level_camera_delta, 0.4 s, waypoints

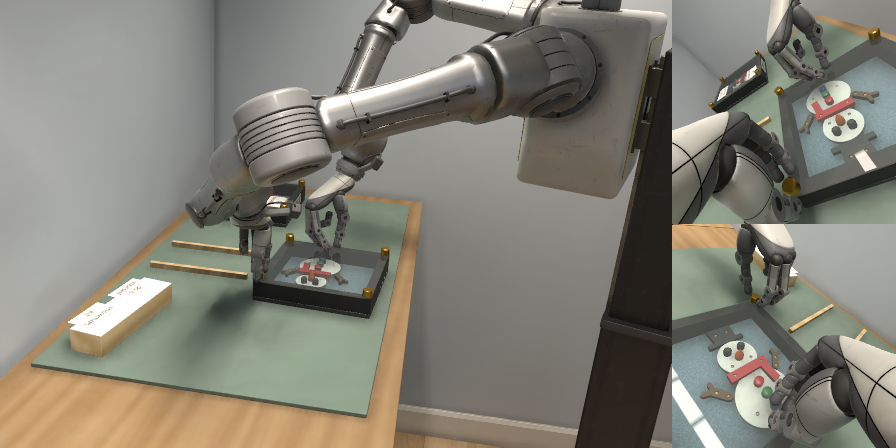R 27 565 1398, 20 97 -17, -96 16 -23, 5, tips 17 40 134, 25 61 135, 7 62 135, -11 43 72. L -113 564 1235, 0 100 0, 0 0 -100, 25, tips 15 -31 135, 26 -71 136, 7 -72 136, -11 -43 71. Base. Camera 635, 2 35 94, 100 -6 0

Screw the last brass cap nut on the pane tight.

R500506500500500500509t500500500i500500500m501518506r500500500 L501501500500501500501t500500500i500500500r500500500 B500500500
